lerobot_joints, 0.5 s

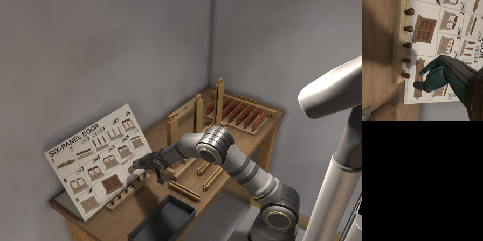R joints -15 45 -20 95 2 -9 -38, 643 -44 68, 32 -55 -77, 87 49 1, 11, tips 13 23 105, 13 56 105, 5 36 62. Torso joints 590. Base. Camera -64 662 979, 48 -67 -56, -81 -58 0
{"j1.pos": -15.4, "j2.pos": 44.9, "j3.pos": -19.9, "j4.pos": 95.2, "j5.pos": 1.9, "j6.pos": -9.1, "j7.pos": -37.5, "grip.pos": 14, "thumb_x.pos": 12.8, "thumb_y.pos": 22.9, "thumb_z.pos": 104.5, "index_x.pos": 12.9, "index_y.pos": 56.3, "index_z.pos": 105.5, "middle_x.pos": 5.4, "middle_y.pos": 36.4, "middle_z.pos": 62.3, "t1.pos": 589.5, "forward.pos": 0.0, "left.pos": 0.0, "turn_left.pos": 0.0}

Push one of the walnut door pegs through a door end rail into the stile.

{"j1.pos": -15.3, "j2.pos": 46.3, "j3.pos": -19.7, "j4.pos": 95.4, "j5.pos": 1.9, "j6.pos": -11.0, "j7.pos": -37.5, "grip.pos": 14, "thumb_x.pos": 13.0, "thumb_y.pos": 22.8, "thumb_z.pos": 104.6, "index_x.pos": 12.8, "index_y.pos": 56.5, "index_z.pos": 105.5, "middle_x.pos": 5.4, "middle_y.pos": 36.5, "middle_z.pos": 62.5, "t1.pos": 589.5, "forward.pos": -0.1, "left.pos": 0.2, "turn_left.pos": 0.0}
